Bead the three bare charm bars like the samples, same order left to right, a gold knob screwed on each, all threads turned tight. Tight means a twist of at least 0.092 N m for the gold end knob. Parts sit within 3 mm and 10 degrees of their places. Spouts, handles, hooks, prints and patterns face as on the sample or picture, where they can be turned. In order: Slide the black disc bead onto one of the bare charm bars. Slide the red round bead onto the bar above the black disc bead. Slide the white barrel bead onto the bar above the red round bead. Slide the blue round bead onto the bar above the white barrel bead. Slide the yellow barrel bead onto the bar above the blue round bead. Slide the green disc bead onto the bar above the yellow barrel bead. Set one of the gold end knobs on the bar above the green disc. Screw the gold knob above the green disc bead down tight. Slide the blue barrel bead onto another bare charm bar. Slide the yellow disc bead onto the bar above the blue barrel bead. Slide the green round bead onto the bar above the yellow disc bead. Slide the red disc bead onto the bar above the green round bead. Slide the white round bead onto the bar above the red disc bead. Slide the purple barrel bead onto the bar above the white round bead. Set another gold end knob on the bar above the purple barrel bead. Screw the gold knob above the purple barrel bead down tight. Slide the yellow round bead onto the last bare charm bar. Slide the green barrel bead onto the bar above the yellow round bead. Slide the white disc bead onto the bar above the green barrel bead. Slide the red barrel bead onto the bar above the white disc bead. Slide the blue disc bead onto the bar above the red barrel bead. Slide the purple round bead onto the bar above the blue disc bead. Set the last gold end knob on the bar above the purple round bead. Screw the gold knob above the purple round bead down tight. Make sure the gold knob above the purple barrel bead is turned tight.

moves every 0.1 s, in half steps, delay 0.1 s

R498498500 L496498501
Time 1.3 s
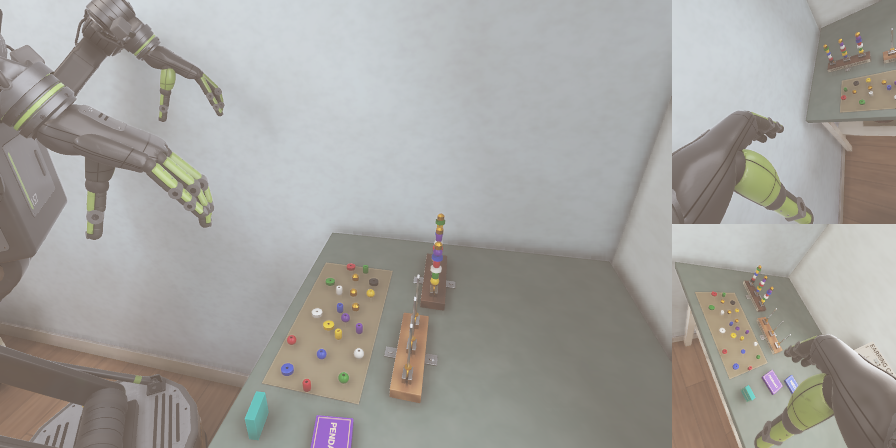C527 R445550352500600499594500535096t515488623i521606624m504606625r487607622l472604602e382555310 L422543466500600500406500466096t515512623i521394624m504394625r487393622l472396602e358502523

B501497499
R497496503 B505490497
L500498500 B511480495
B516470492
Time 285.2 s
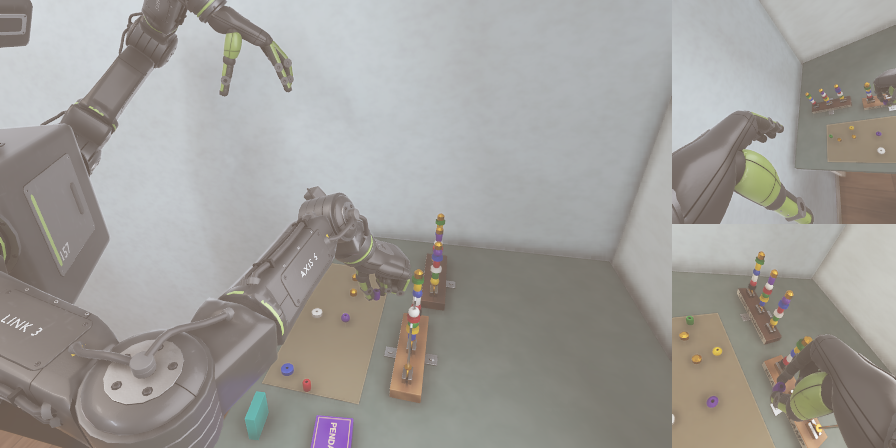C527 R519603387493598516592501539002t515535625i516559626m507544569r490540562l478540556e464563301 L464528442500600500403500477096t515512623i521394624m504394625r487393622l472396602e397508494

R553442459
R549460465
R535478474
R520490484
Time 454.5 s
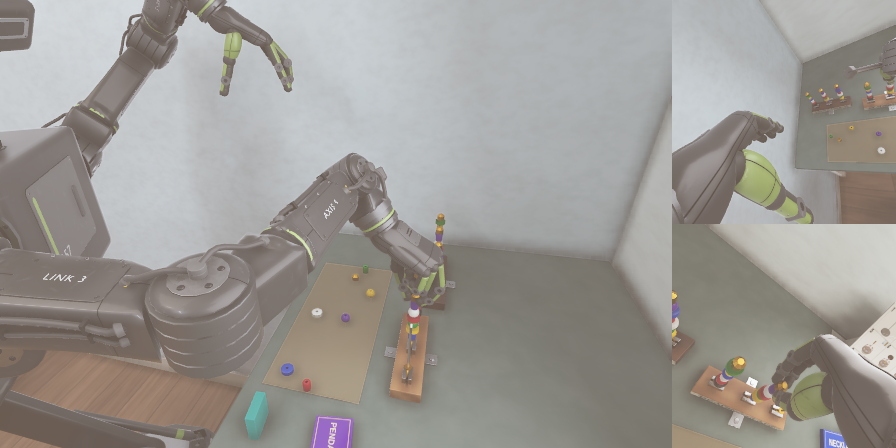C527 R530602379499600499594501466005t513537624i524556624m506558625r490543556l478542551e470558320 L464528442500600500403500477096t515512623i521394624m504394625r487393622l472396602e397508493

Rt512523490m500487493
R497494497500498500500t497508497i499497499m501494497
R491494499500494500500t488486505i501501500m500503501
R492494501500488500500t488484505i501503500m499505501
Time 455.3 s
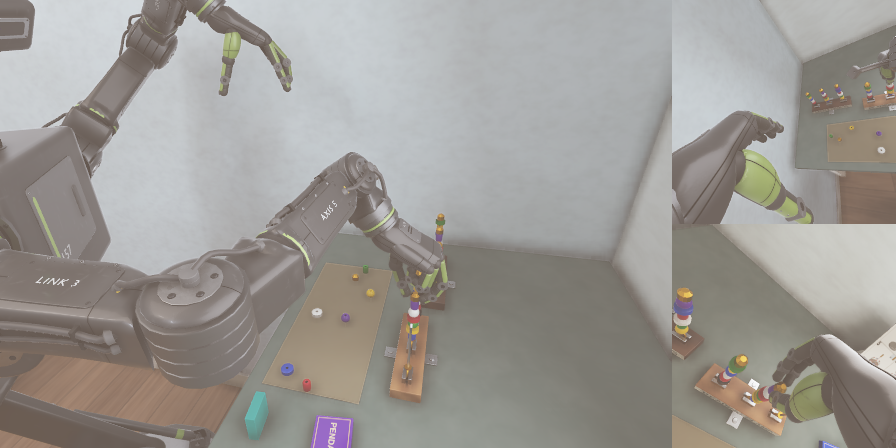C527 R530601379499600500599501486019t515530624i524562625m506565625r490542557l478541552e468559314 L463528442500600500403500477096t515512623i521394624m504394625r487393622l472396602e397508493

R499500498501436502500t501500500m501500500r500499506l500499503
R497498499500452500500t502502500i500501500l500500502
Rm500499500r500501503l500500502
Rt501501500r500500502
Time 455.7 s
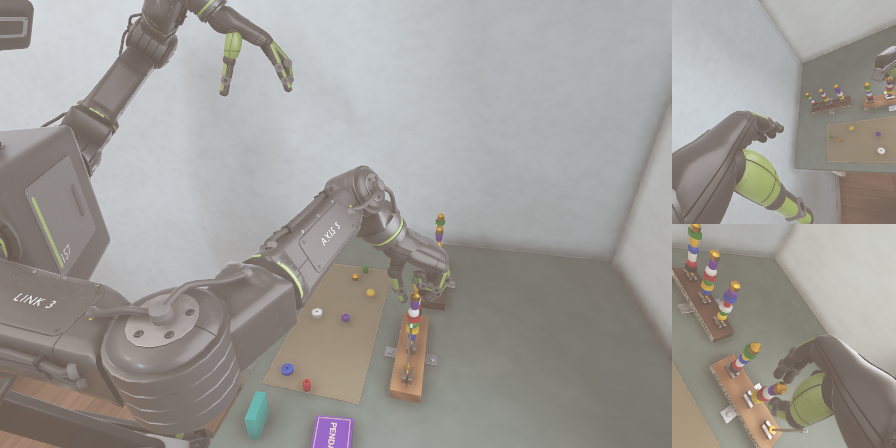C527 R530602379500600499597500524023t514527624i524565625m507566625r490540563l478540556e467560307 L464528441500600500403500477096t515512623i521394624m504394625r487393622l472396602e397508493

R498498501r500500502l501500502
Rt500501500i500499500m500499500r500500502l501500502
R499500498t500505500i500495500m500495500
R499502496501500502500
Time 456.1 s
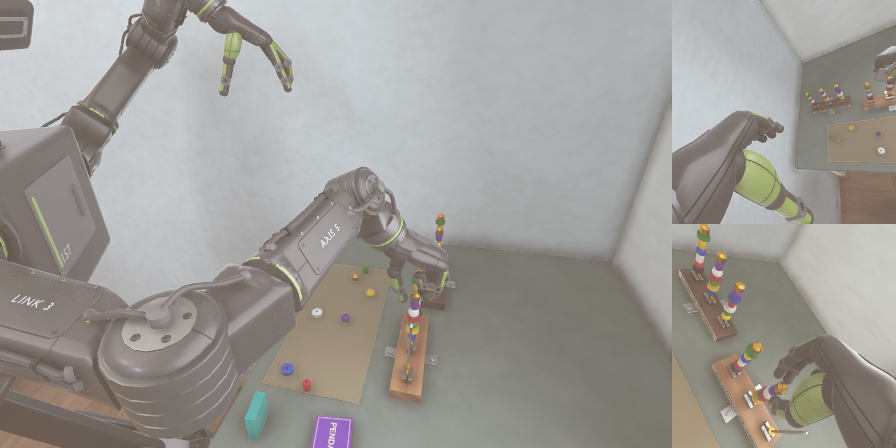C527 R530602379500600500597500524021t515529624i524564625m506565625r490540566l479539559e467560308 L464528442500600500403500477096t515512623i521394624m504394625r487393622l472396602e397508493

Rt500505500i500495500m500495500
Rt500504500i500495500m500495500
Rt500504500i500495500m500495500
Rt500499500m500500499
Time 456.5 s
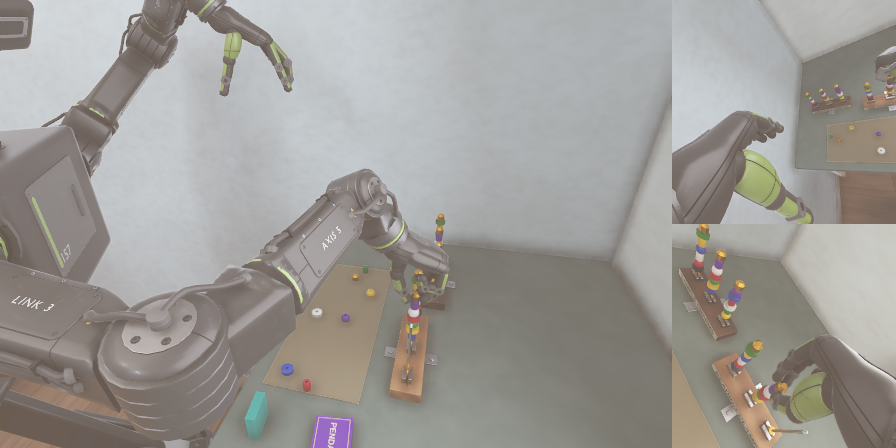C527 R530602379499600500597501524010t515534625i524558626m507560626r490541566l479539559e467560307 L464528442500600500403500477096t515512623i521394624m504394625r487393622l472396602e397508493

Rt501509497i499496498m499495497r500500499
R497498499t502518493i498492496m499491495r500500497l500500497
Ri498493497m499491497
Rr500500497l501500497
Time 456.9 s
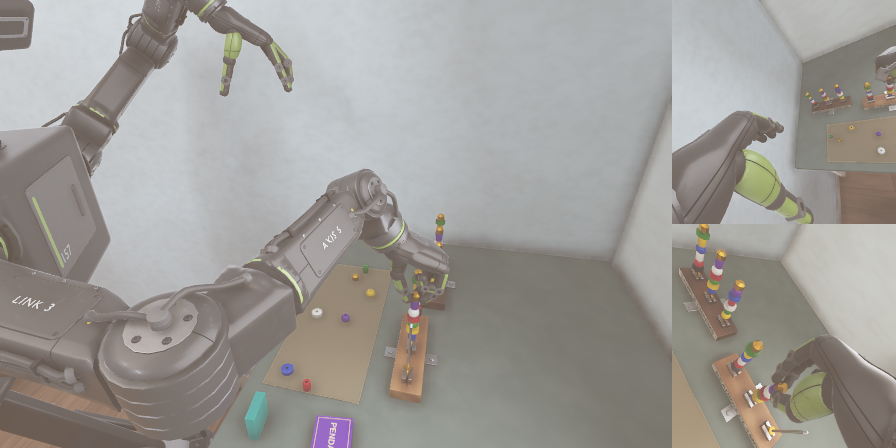C527 R530602379499600500597501524007t516536624i524557625m506558625r490540564l479539557e467560307 L464528442500600500403500477096t515512623i521394624m504394625r487393622l472396602e397508493

Rt501515495r500500497l501501498
Ri498492497l501501498
R500496500500514500500r500500497l500500498
R499496498500536500500t500515495l500500498
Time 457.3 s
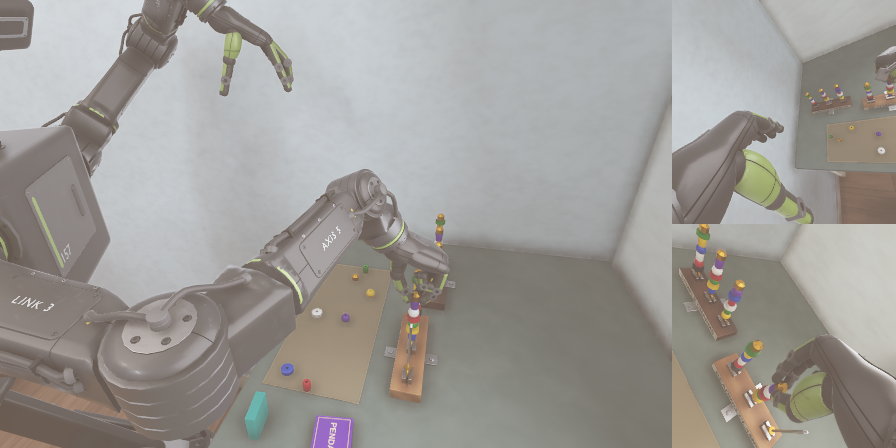C527 R530602379499600500598501520007t516536624i524557625m505557625r490540561l479540554e467560308 L464528442500600500403500477096t515512623i521394624m504394625r487393622l472396602e397508493

R497496499500552500500m500494497r500501497l500500498
R498496501499556498500e512488543
R500496500499540498500t502516494r500501498l500501498
R499496498500518500500t504516494m500492496r500501498
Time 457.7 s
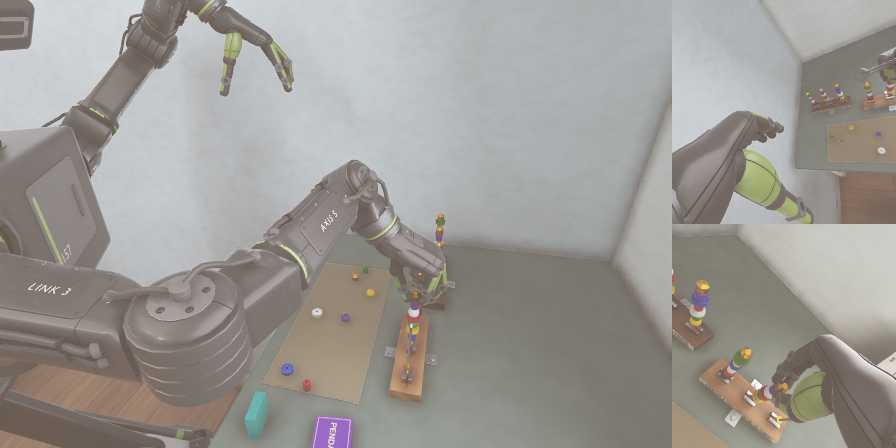C527 R530602379499600500599501485006t512536624i523555625m505558625r490541558l479540552e469558315 L464528442500600500403500477096t515512623i521394624m504394625r487393622l472396602e397508493

Rt505517494
Rt506519493i498492497m500491496r499501499l500501499
Rt506522491i498491496m500490495r499501499l500501500
R499496496500510500500
R499496496500526500500
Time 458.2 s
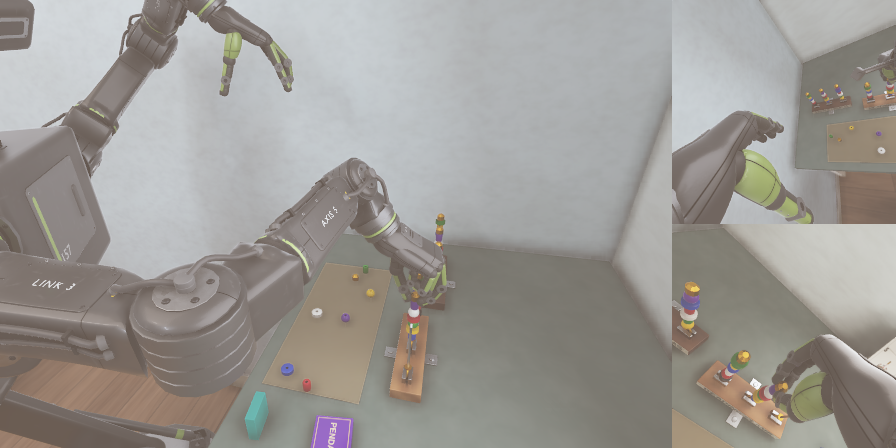C527 R530602379499600500598501482005t512536624i523555625m506558625r490543556l478542551e469558316 L464528442500600500403500477096t515512623i521394624m504394625r487393622l472396602e397508493

R499494498500526500500
hold
Rt509521492m500489495
hold
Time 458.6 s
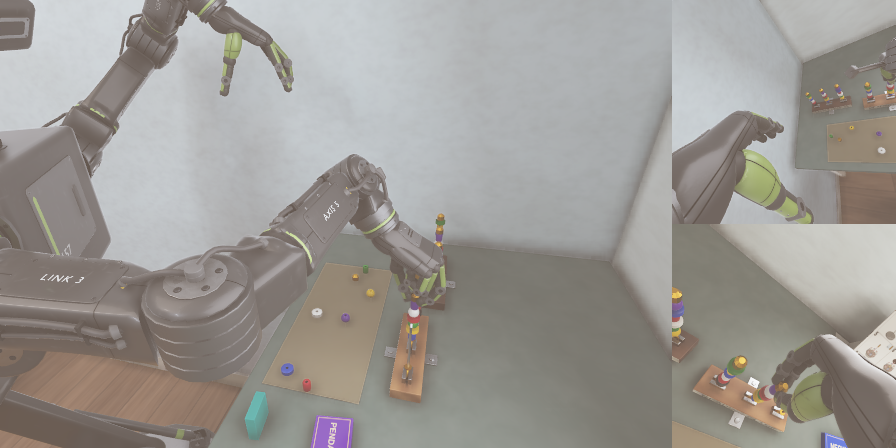C527 R530602379499600500595501469005t511537623i523555624m506558625r489543556l478542551e469558319 L464528442500600500403500477096t515512623i521394624m504394625r487393622l472396602e397508493

hold
R499496496500510500500
R499496496500522500500
R499494496500522500500t510522491m498488494
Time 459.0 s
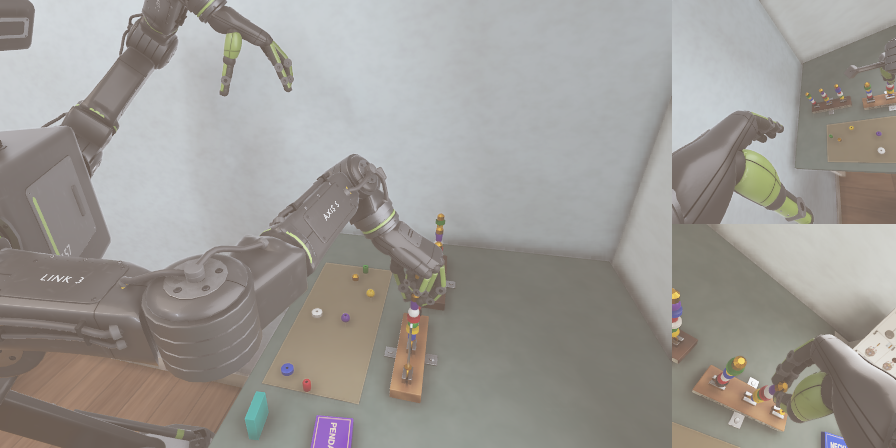C527 R530602379499600500593501464005t512536624i524555624m507558625r489543556l478542551e470558321 L464528442500600500403500477096t515512623i521394624m504394625r487393622l472396602e397508493

hold
hold
R499496496500502500500
R499496496500508500500
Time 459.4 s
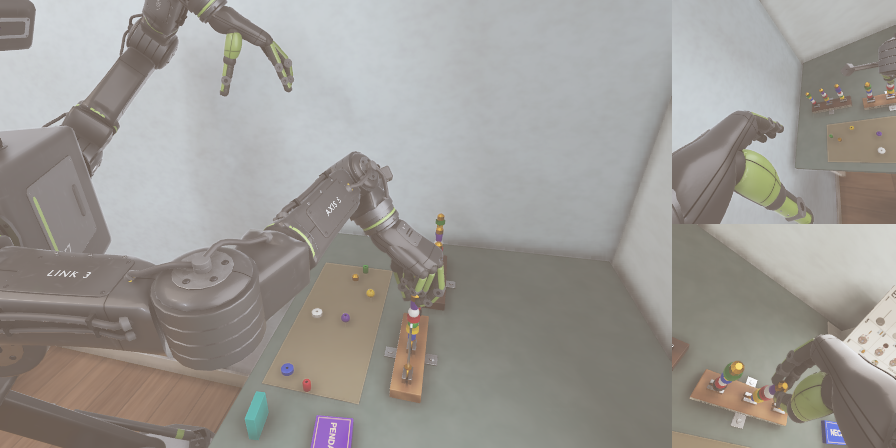C527 R530602379499600500591501458005t511537623i524555624m505558625r489543556l478542551e470558322 L464528442500600500403500477096t515512623i521394624m504394625r487393622l472396602e397508493

R497494497500514500500
R497494497500512500500t512522491i497491496m501490495
Rt506520492
hold
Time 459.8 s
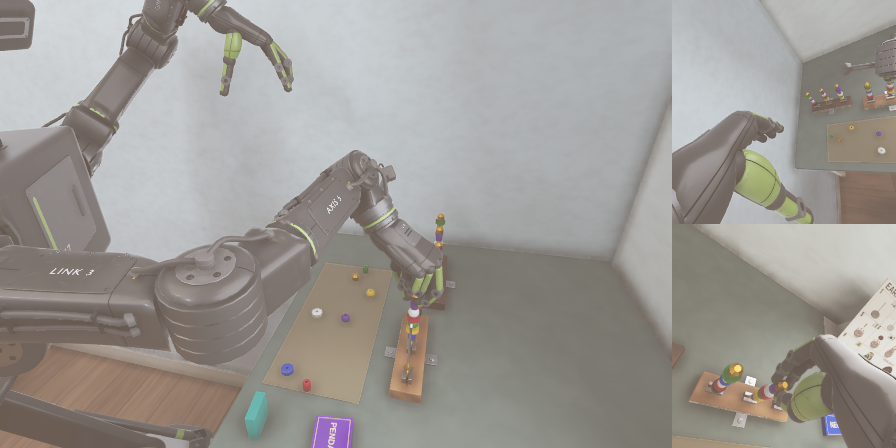C527 R530602379499600500587501451004t512538623i524556625m505557624r489543556l478542551e470559324 L464528442500600500403500477096t515512623i521394624m504394625r487393622l472396602e397508493

hold
R499494498500508500500
R499494498499514498500
R499494498499512498500
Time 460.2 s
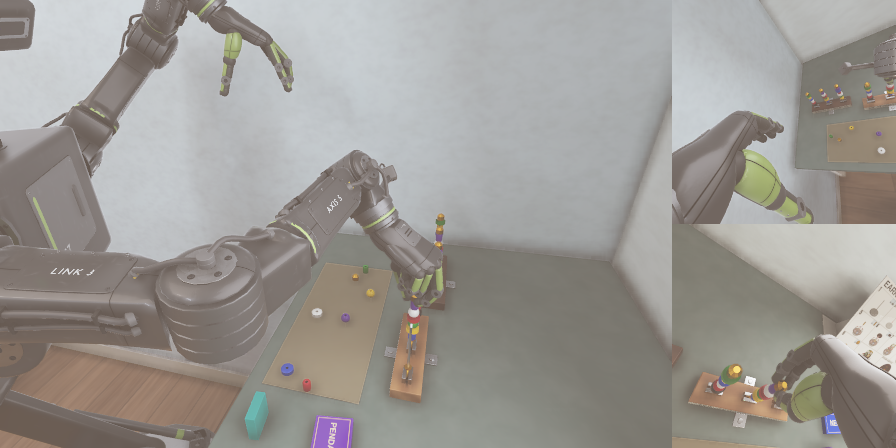C527 R530602379499600501585501448004t511538623i524556625m505557624r489543556l478542551e470559325 L464528442500600500403500477096t515512623i521394624m504394625r487393622l472396602e397508493

hold
hold
R499494498500508500500
R499494498500514500500
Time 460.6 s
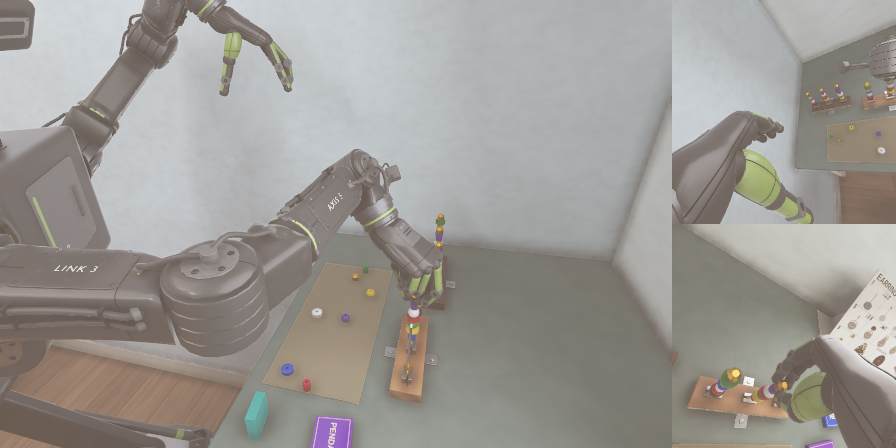C527 R530602379499600500583501444004t511538623i524556625m505557624r489543556l478542551e470559327 L464528442500600500403500477096t515512623i521394624m504394625r487393622l472396602e397508493

R499494498500510500500
hold
hold
R499494498500496500500t506518493i498492497m500492496r500500501
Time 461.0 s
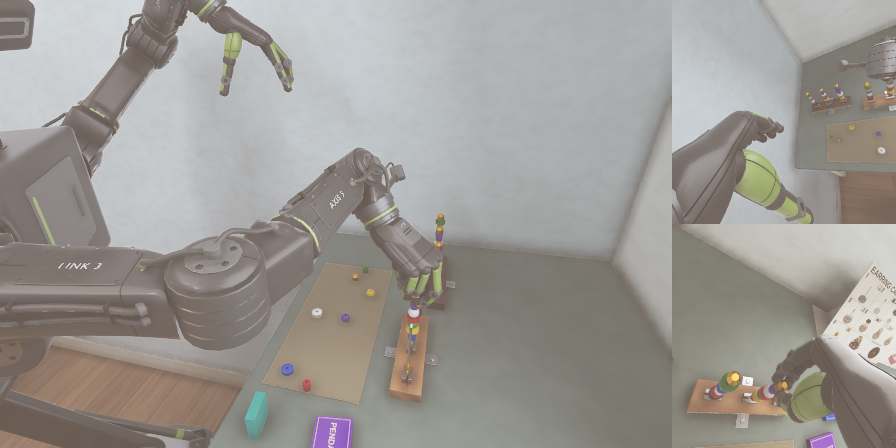C527 R530602379499600500580501439004t511538623i524556625m505557624r489543556l478542551e470559328 L464528442500600500403500477096t515512623i521394624m504394625r487393622l472396602e397508493

R499494498500492500500t505507497i499498499m501499498r500499502l501498503
R499494498500486500500t504495500i500506500m501506500r501498506l501498506
R499496498500474500500t503491501i500508501m501508501l501498507
R497496499501452502500t503492501i500508501m500507501e496494456
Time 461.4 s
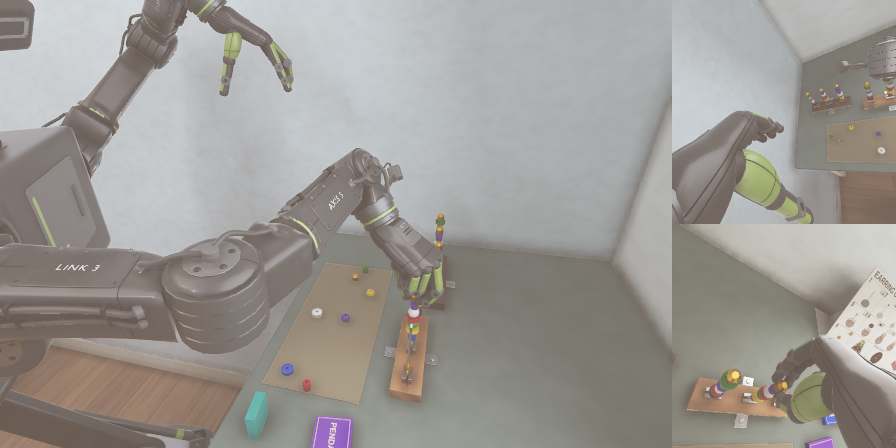C527 R530602379499600500584500446012t513534623i524560625m506561624r490541560l479540555e470559325 L464528442500600500403500477096t515512623i521394624m504394625r487393622l472396602e397508493

R497500499501430502500t502494501m500504501r500500502l500499503
R497500499502418499500t501498500i500502500m500501500r500500502
R496500500503416501500
R497498499501418502500t499501500i500499500m500499500r500500502
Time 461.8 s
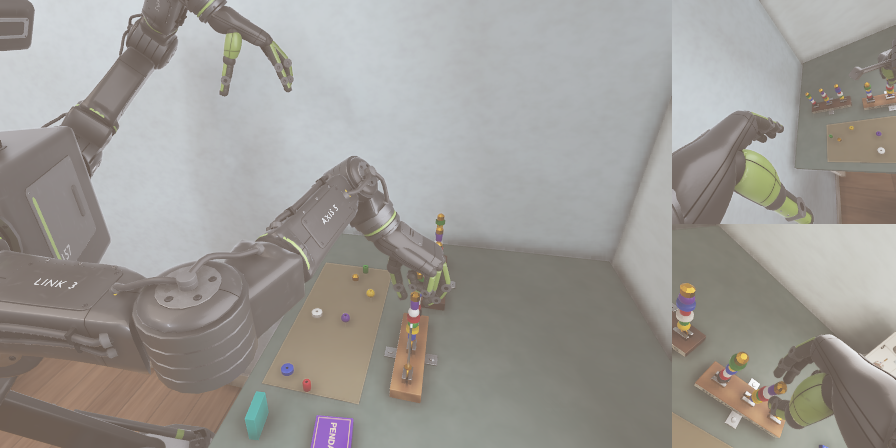C527 R530602379499600500600501496024t516527624i524566625m506566625r491541564l479539559e468559311 L464528442500600500403500477096t515512623i521394624m504394625r487393622l472396602e397508493

R498500501500424500500e486504458
R498500501502452499500r500500502
R497496499502482499500
hold
